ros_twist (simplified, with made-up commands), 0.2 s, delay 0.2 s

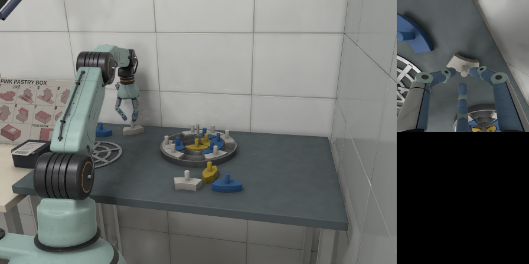R 611 93 76, 0 0 -100, 38 -93 0, 31, tips 0 -24 146, 20 12 147, -20 11 147. Base. Camera -777 -526 600, 90 21 -37, 22 -98 -2

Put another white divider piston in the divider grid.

twist: {linear: {x: -0.003, y: -0.004, z: -0.055}, angular: {x: 0.00, y: 0.00, z: 0.04}}
gripper: {position: 0.015}
thumb: {thumb_x: 0.000, thumb_y: 0.018, thumb_z: 0.000}
index: {index_x: -0.012, index_y: -0.006, index_z: 0.000}
middle: {middle_x: 0.020, middle_y: -0.009, middle_z: -0.004}
cmd_vel: {linear: {x: 0.000, y: 0.000}, angular: {z: 0.00}}
